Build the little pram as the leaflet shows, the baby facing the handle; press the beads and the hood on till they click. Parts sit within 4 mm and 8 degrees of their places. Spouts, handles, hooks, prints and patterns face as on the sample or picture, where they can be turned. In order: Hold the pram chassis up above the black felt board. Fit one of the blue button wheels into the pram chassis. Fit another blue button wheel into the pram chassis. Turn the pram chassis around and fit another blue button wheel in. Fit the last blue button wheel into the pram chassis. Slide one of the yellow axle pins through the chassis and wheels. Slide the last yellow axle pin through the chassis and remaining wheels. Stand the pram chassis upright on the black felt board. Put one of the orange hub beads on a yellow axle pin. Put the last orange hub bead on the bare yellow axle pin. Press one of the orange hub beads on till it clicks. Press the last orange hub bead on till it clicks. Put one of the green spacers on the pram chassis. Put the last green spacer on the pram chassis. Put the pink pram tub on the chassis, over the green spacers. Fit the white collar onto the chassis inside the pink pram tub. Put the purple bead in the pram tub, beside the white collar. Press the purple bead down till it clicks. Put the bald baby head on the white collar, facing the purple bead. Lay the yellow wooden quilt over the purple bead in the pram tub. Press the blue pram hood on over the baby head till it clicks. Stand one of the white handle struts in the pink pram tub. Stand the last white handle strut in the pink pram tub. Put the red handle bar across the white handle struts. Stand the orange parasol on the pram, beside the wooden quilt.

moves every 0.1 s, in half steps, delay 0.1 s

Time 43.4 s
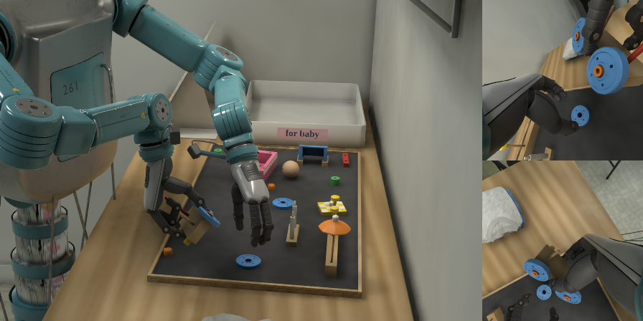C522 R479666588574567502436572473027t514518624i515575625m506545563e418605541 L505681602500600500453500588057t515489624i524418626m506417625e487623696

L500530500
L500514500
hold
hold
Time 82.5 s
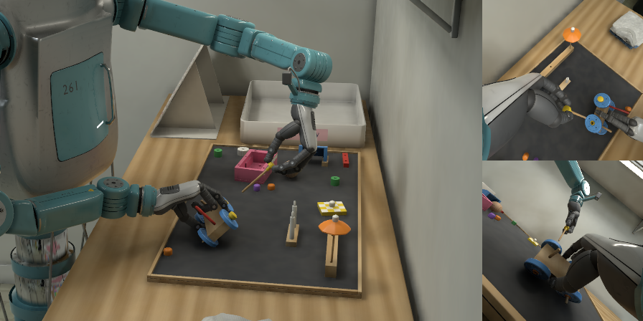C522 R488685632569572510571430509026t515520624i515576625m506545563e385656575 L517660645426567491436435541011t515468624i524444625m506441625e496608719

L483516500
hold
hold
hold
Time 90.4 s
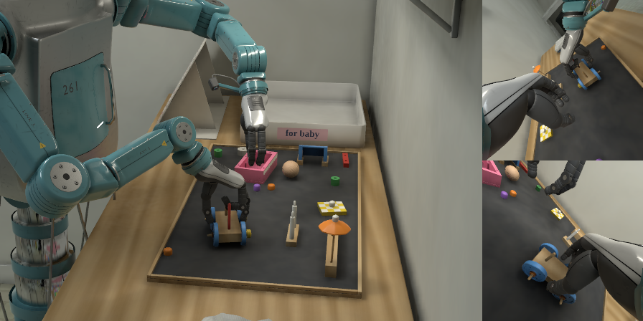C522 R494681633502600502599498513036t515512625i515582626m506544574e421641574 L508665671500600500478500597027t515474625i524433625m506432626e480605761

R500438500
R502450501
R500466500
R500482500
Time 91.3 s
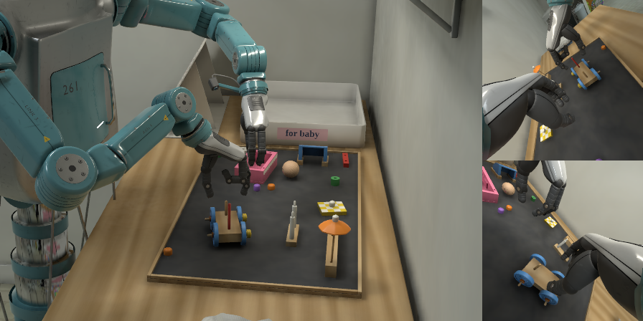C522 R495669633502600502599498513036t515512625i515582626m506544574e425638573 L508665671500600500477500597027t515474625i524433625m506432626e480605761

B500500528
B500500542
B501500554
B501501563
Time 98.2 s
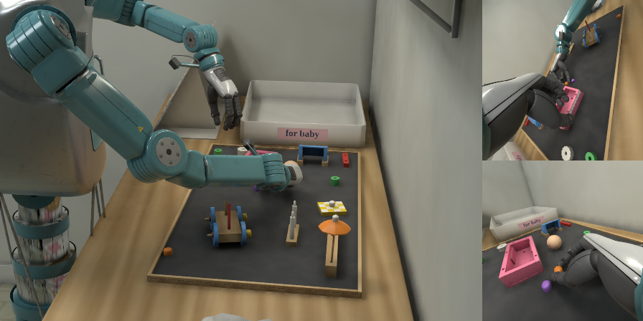C522 R522693695465564568589500546006t516531624i516560626m506543574e461642612 L491665729500600500433500574027t515474625i524433625m506432626e422605794

Rt500511497i501489496
R500500500t500509498i501491498m500500497
Rt500510497i502490497m500500497
Rm500500497
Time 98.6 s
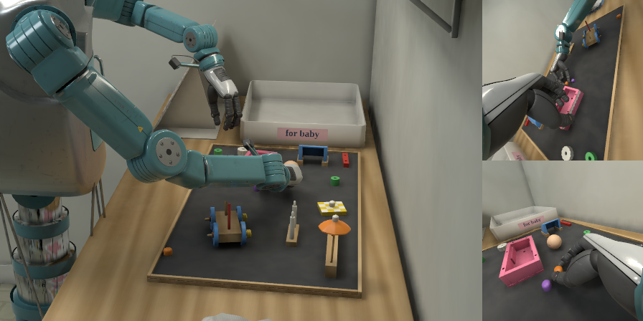C522 R521693695465564568589500546005t516531624i516559626m506544571e461642612 L491665729500600500433500574027t515474625i524433625m506432626e422605794

Rt500509498i501492497m500500497
R500498500t499504499i500496498m500500497
R502488500i500496499m500500497
R502474500
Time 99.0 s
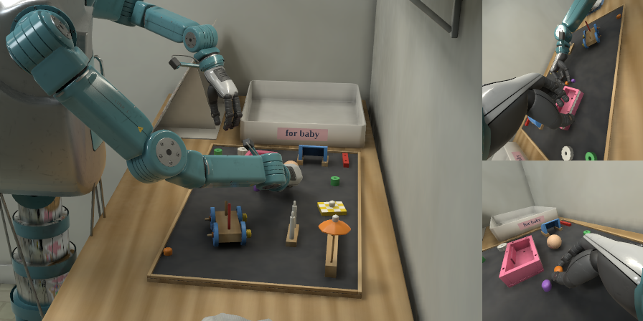C522 R522692694465564568589500546006t515531624i516560625m506544566e461642611 L491665729500600500433500574027t515474625i524433625m506432626e422605794

R500450500m500501500
R498432500
R500420500t501505499i501495498m500500501e517484458
R500418502t501506499i501493498
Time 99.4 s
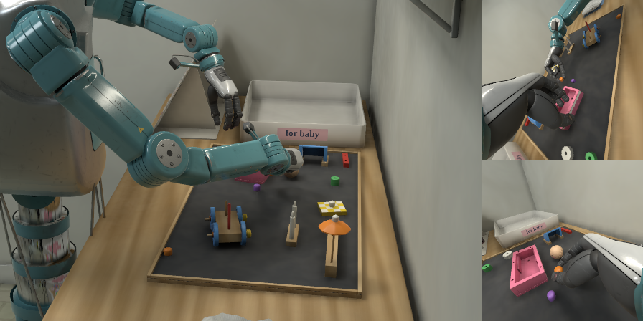C522 R522678694465564568589500546006t515531624i516560626m507545566e463641604 L491665729500600500433500574027t515474625i524433625m506432626e422605794

R500432502t501507498m500500499
R498454500500500500500t501509498i501492498m500500498
R500476498t501507498i501493498m500500497
Rt501504499i501495499m500500499
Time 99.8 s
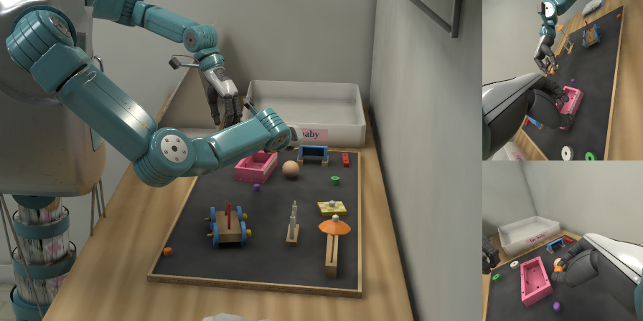C522 R521668694465565568589500546005t516531624i516560626m507544565e465638600 L491665729500600500433500574027t515474625i524433625m506432626e422605794

Rt500504499m500500501
hold
Rm500500502 B500499499
B499493490
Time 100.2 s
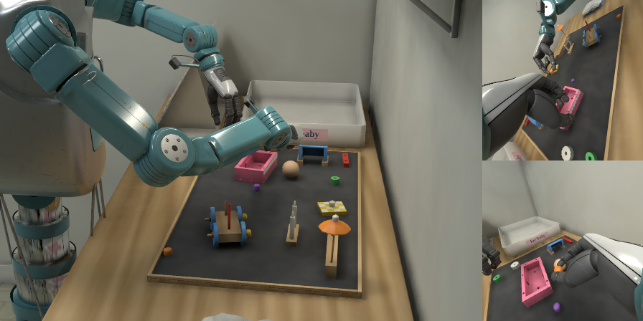C522 R522668694465565568589500546006t516531624i516560626m507544566e465638600 L491665729500600500433500574027t515474625i524433625m506432626e422605794

B498482473
R501500496 B496471456
B494463445
B494461442
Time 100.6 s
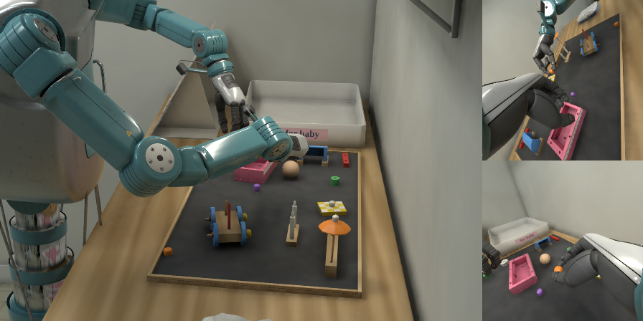C522 R524668672472565571593500537006t516531624i516560626m507544566e460638587 L496665710500600500440500580027t515474625i524433625m506432626e432605784

B495464446
B496472456
B497482472
hold
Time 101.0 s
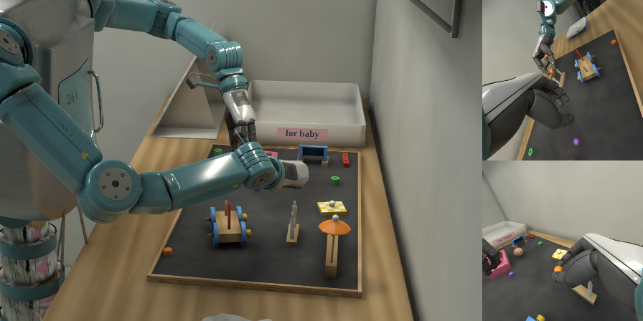C522 R522668634484564575598500521006t516531624i516560626m507544566e443638558 L501665676500600501454499589027t515474625i524433625m506432626e451605757

hold
hold
hold
hold
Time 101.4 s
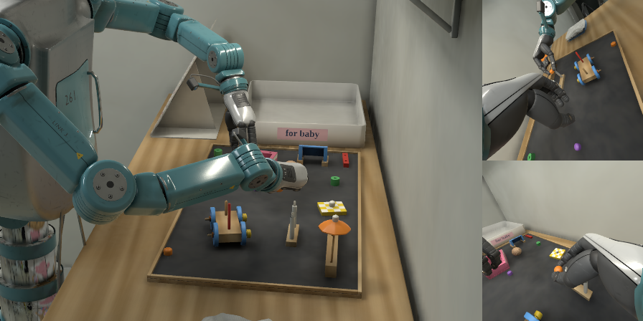C522 R522668636483564575598500522006t516531624i516560626m507544566e443638558 L501665677500600500454500589027t515474625i524433625m506432626e451605757

hold
hold
R496498498497498494500
R490496497497496488500
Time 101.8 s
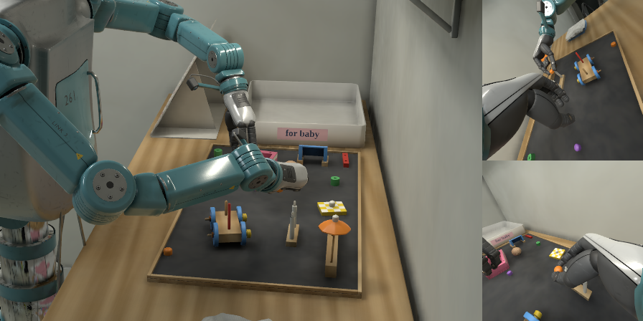C522 R522668635484565574598500522006t516531624i516560626m507544566e443638558 L501665677500600500454500589027t515474625i524433625m506432626e451605757

R482496496494492480500
R475492494491488473500
R471492493489488469500
R471494493489488469500
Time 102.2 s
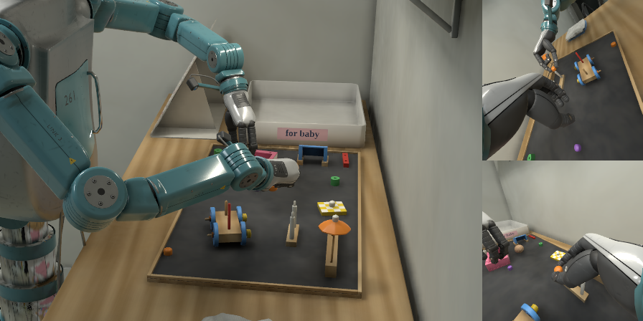C522 R518666634490571570595485529006t516531624i516560626m507544566e440640554 L501665677500600500454500589027t515474625i524433625m506432626e451605757

R471492493489486469500
R473492493487484469500
R473494493485484469500
R471496495487484471500
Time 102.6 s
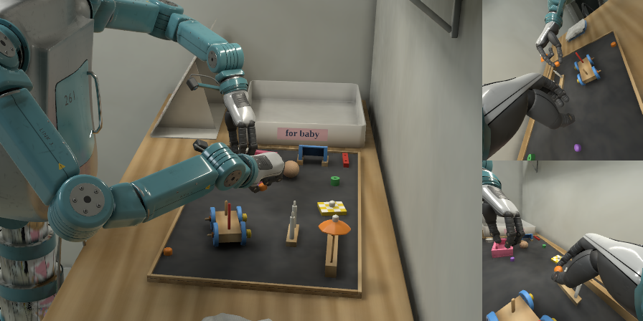C522 R512665632501578562585467540006t516531624i516560626m507544566e435641549 L501665677500600500454500589027t515474625i524433625m506432626e451605757

R471496495487484471500
R471496493485484471500
R471496493483484472500t501505499i500495498
R471496495483484474500
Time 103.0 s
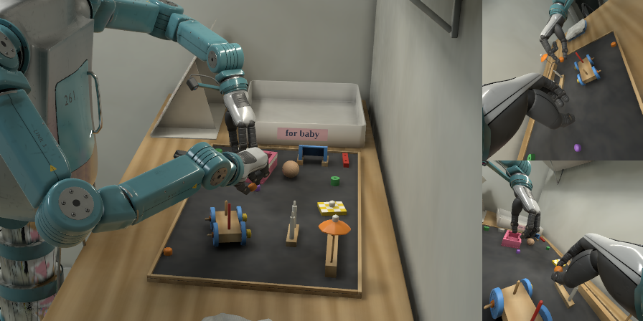C522 R507665630512583554571455554006t516531624i516560626m507544566e432641543 L501665677500600500454500589027t515474625i524433625m506432626e451605757

R471496493483482474500
R471498493481482474500
R473498495481484474500
R473498495482484476500
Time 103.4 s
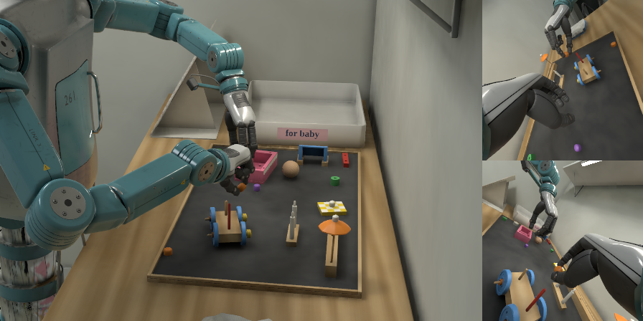C522 R500664628525587543551450570006t516531624i516560625m507544566e428638537 L501665676500600500454500589027t515474625i524433625m506432626e451605757

R471498495480482476500
R471498493480482476500
R471500493478482478500
R471500493478482478500
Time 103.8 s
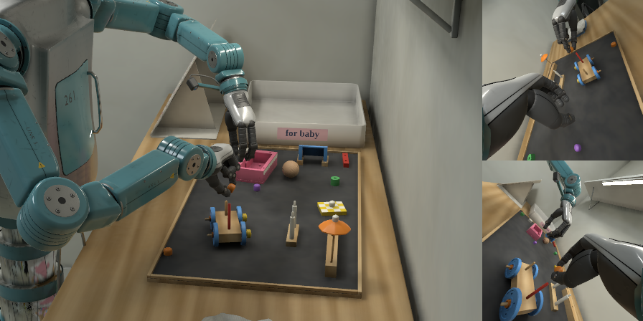C522 R495664627534587535535454582006t516531624i516560625m507544566e427636534 L501665676500600500454500589027t515474625i524433625m506432626e451605757

R471500495478482478500
R471500495478484478500
R471504493476484480500
R471508493474482480500
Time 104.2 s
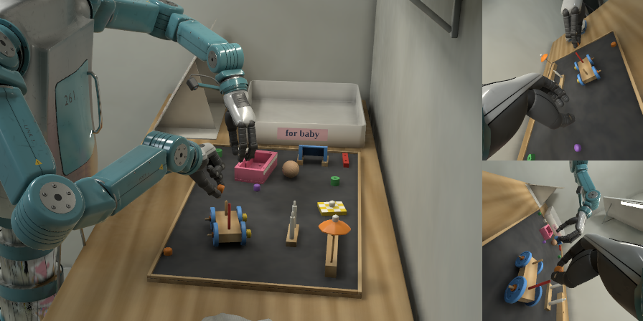C522 R489664625546585524515466593006t516531624i516560625m507544566e426634530 L501665677500600500454500589027t515474625i524433625m506432626e451605757

R473512495474482480500
R473516495474484480500
R471526495474484480500
R471536495474486482500
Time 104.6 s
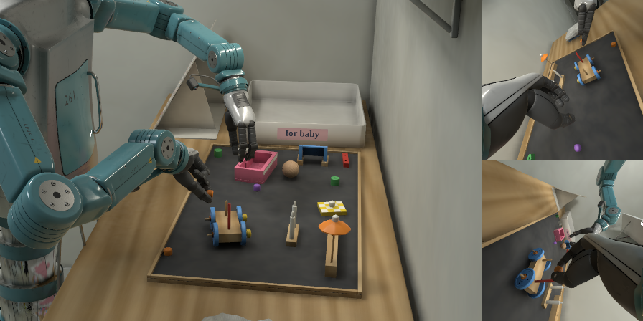C522 R484667623555582515500482598006t516531624i516560625m507544566e426633529 L501665677500600500454500589027t515474625i524433625m506432626e451605757

R475550494477488486500
R481560496481490488500
R488564497487492493500
R494558499494496497500
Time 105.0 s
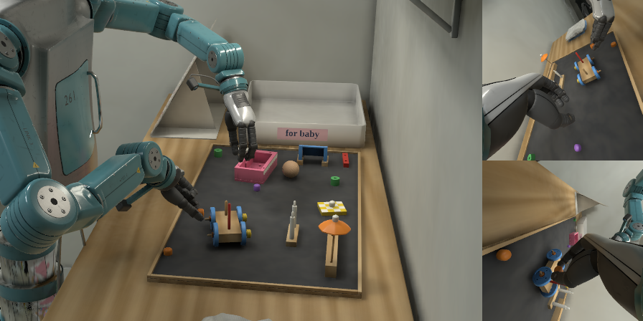C522 R479679622563577507490499599006t516531624i516560625m507544566e422636530 L501665677500600500454500589027t515474625i524433625m506432626e451605757

R498542498
R498526500
R500514500
hold
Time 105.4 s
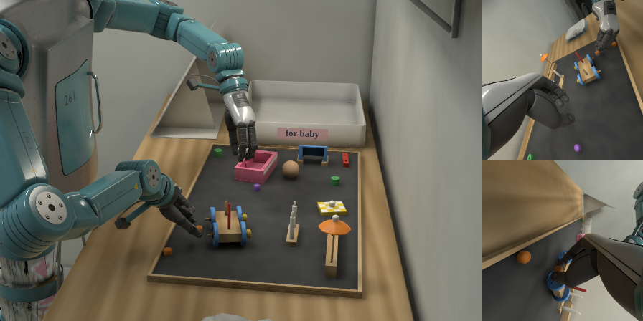C522 R479686621563577506490500599006t516531624i516560625m507544566e421638531 L501665676500600500454500589027t515474625i524433625m506432626e451605757

R500500500
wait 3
R502502500
R504506500
R506510501
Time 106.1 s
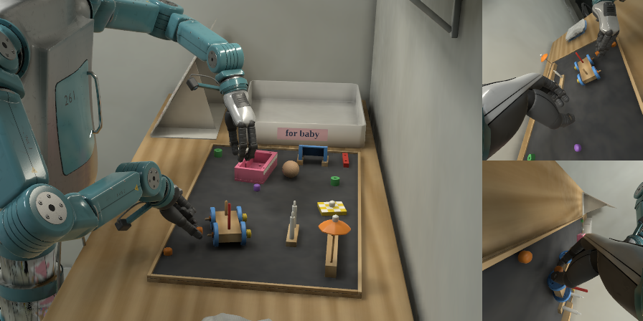C522 R479687621563577506490500599006t516531624i516560625m507544566e421638532 L501665677500600500454500589027t515474625i524433625m506432626e451605757

R506512501
R508508501500498500500
R512504501
R514500501
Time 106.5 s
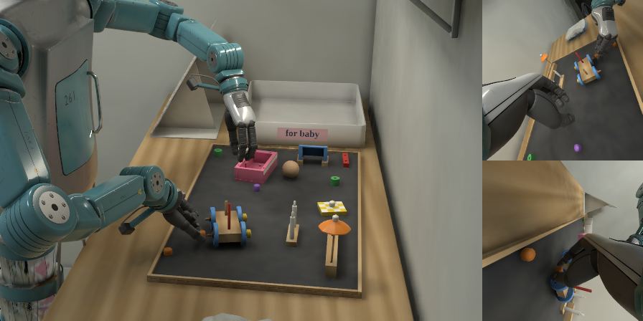C522 R481688622563577507489500599006t516531624i516560625m507544566e423638532 L501665676500600500454500589027t515474625i524433625m506432626e451605757

R512500501
R510500501
R506500501
hold
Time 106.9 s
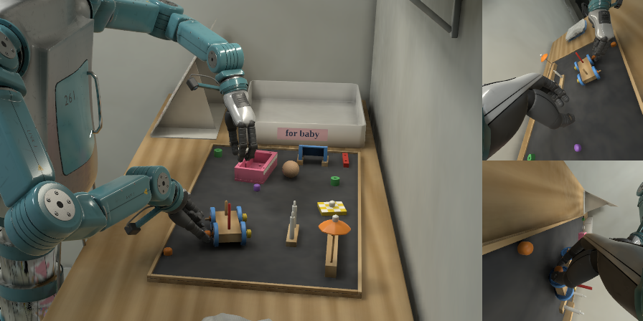C522 R483689622563577507489500599006t516531624i516560625m507544566e424638533 L501665677500600500454500589027t515474625i524433625m506432626e451605757

hold
hold
Rt500503499i501498499
Rt500499500i500499500
Ri500501500
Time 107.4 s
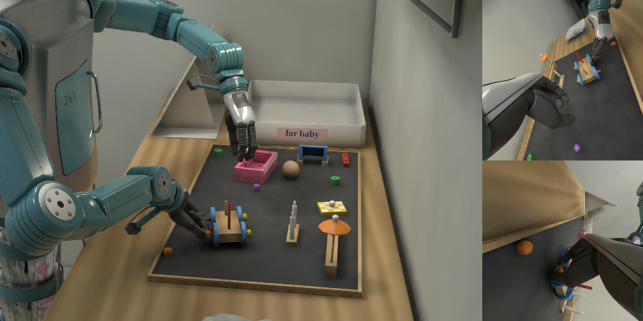C522 R483689622563577507489500599006t516531624i516560625m507544566e424638533 L501665677500600500454500589027t515474625i524433625m506432626e451605757

Rt500498500i499502500
Rt500498500
Rt500497500i499503500
Rt500497500i500506500m500500502
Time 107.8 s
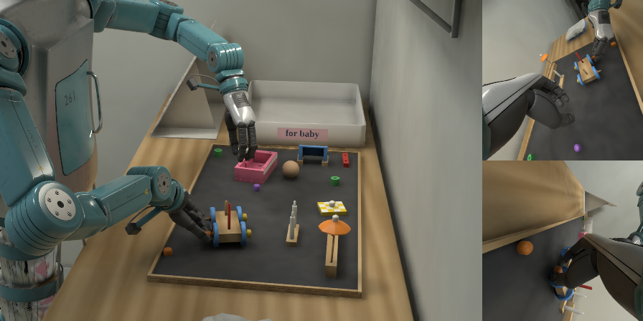C522 R483689622563577507489500599010t516528624i515562625m507544566e424638533 L501665677500600500454500589027t515474625i524433625m506432626e451605757

Rt500498500i500505500m500499505
hold
Rm500500505
Rm500500502
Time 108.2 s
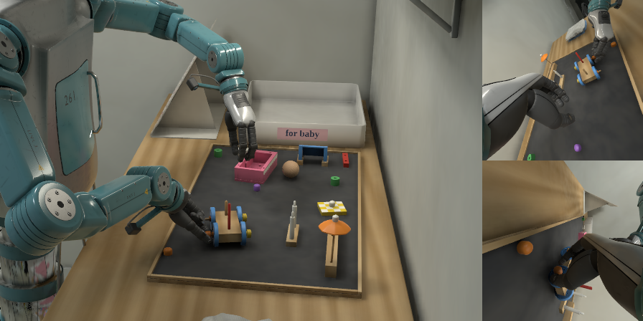C522 R483689622563577507489500599014t516526624i515567626m507543571e424638533 L501665677500600500454500589027t515474625i524433625m506432626e451605757

Rm499500502
Rt499500500
Rm500500501
Rm500500501
R496494500
R490486499
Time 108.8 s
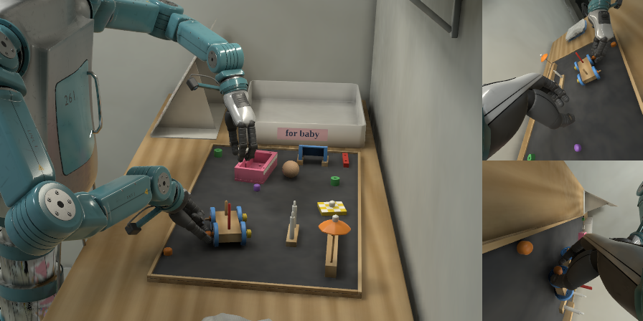C522 R483688622563577507489500599014t515526624i515567626m506543574e424638533 L501665677500600500454500589027t515474625i524433625m506432626e451605757

R481478496503502508500
R477474490506504520500
R481478490507504529500
R489488489508504535500
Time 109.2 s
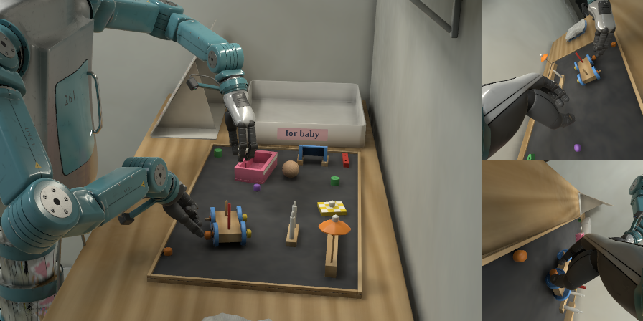C522 R479684621556583508491496600014t515526624i515567626m506543574e424636530 L501665676500600500454500589027t515474625i524433625m506432626e451605757

R495494488508506537500
R497498488508506537500
R499500490508506537500
R499502490508506537500
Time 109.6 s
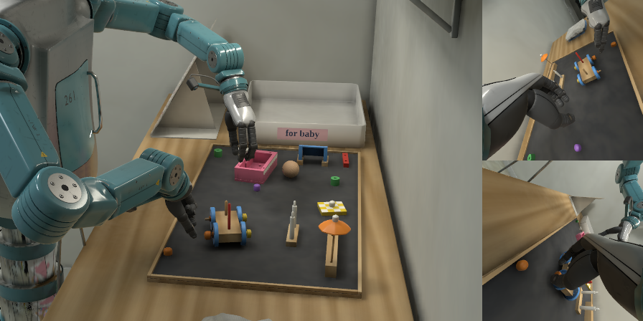C522 R477683618529595512498488599014t515526624i515567626m506543574e429629528 L501665677500600500454500589027t515474625i524433625m506432626e451605757

R499502492508506537500
R501504490506506538500
R501504490506506538500
R501504490504508536500
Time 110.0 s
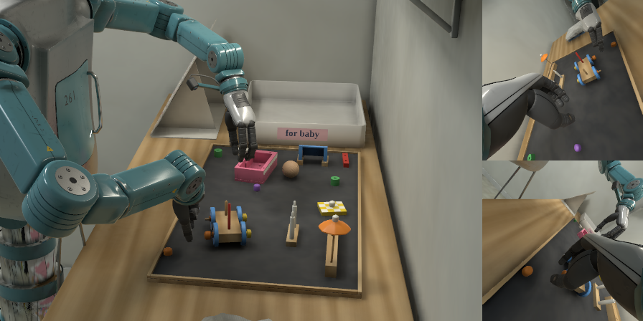C522 R476684616505599515505484599014t515526624i515567626m506543574e432628529 L501665677500600500454500589027t515474625i524433625m506432626e451605757

R501504490504508536500
R501506490504506538500
R501508490502506538500
R501506492502506538500
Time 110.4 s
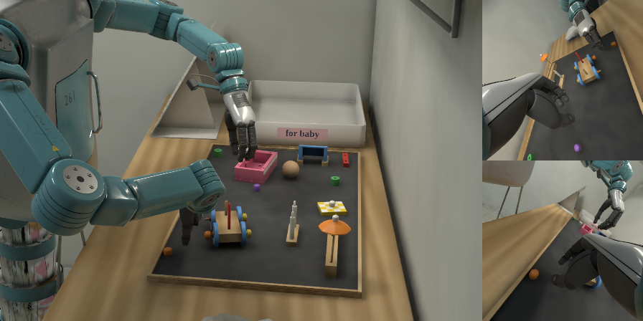C522 R475685614479596518515484598014t515526624i515567626m506543574e435628532 L501665676500600500454500589027t515474625i524433625m506432626e451605757

R499506490502506538500
R499508490502506538500
R501508490500506536500
R501508490498506536500
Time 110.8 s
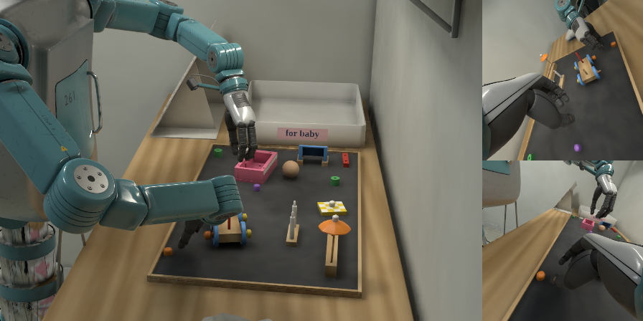C522 R474686612451584521524490597014t515526624i515567626m506543574e439630538 L501665676500600500454500589027t515474625i524433625m506432626e451605757

R499508490498506536500e521500526
R499510490500504536500
R499508492499504532500
R500504496498502524500
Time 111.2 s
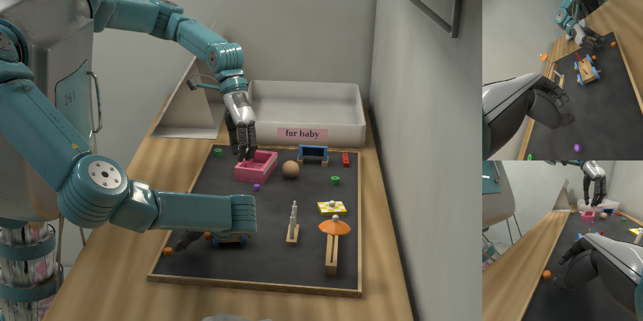C522 R473687610431569523529497596014t515526624i515567626m506543574e443631545 L501665677500600500454500589027t515474625i524433625m506432626e451605757

R500502496499500514500
hold
hold
hold
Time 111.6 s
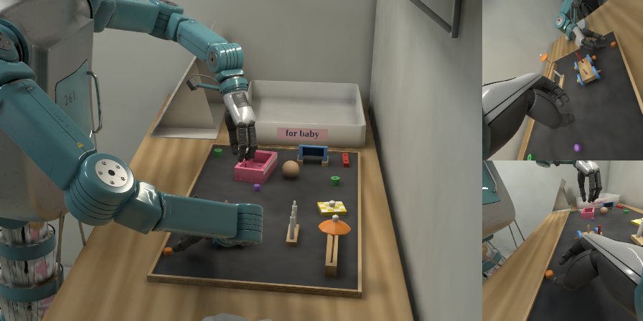C522 R473687610427564523530499596014t515526624i515567626m506543574e444632547 L501665676500600500454500589027t515474625i524433625m506432626e451605757

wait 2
R490506503
R482514506498502500500
R477520506
R475522507
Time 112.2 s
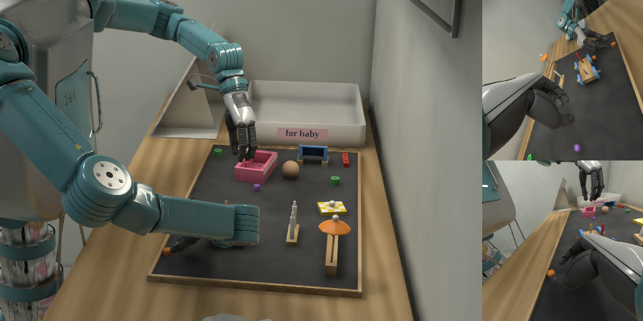C522 R470689610427564523530500595014t515526624i515567626m506543574e442633546 L501665676500600500454500589027t515474625i524433625m506432626e451605757

R478518506
R486512505
R492508503
hold
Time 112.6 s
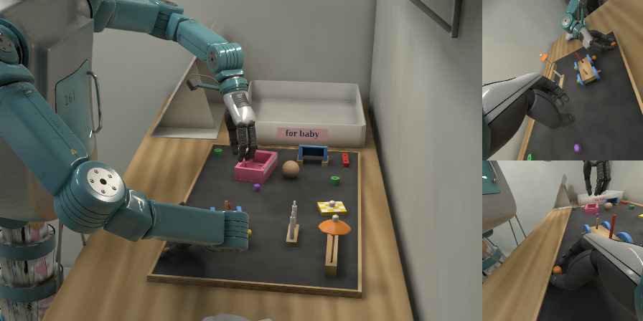C522 R466692612427564523530500595014t515526624i515567626m506543574e440635545 L501665677500600500454500589027t515474625i524433625m506432626e451605757

Rt500503500i500497500
Rt499505500i500495500
Ri500494500
Rt499505500i500493500
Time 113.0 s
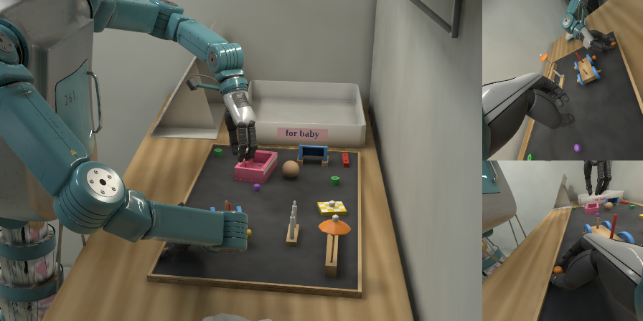C522 R466693612427564523530500595011t516528625i515566626m506543574e440635545 L501665677500600500454500589027t515474625i524433625m506432626e451605757

Rt499505500i500493500
Rt499505499i500492499
Rt499506500i501490499
R498504498t500503499i501492498
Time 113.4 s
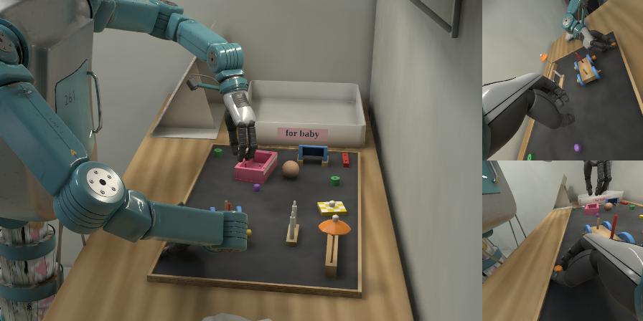C522 R466692612427564523531500595006t516532625i515562627m506543574e440635545 L501665677500600500454500589027t515474625i524433625m506432626e451605757

Rt500507498i501489497m500500498
Rt500511496i502486495m500500497
Rm500500497
Rm500500497
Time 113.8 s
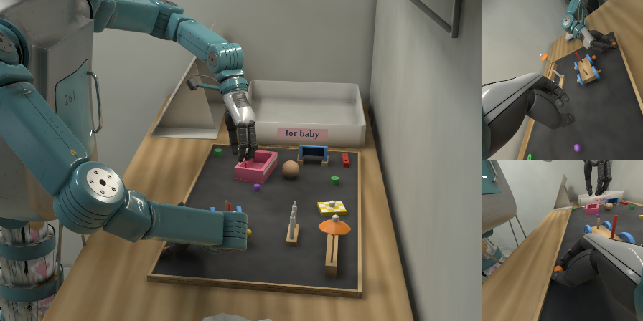C522 R466692612427564523530500595004t516532624i515560626m506544571e440635545 L501665677500600500454500589027t515474625i524433625m506432626e451605757

Rm500500497
Rm500500497
hold
R498502498m500500497 Lt500496500i500502500m500503500
R498492498 L503502494500494502500t500493500i500504500m500505500
R500478500500500498500 L505506489501486506500i500504500m500505500
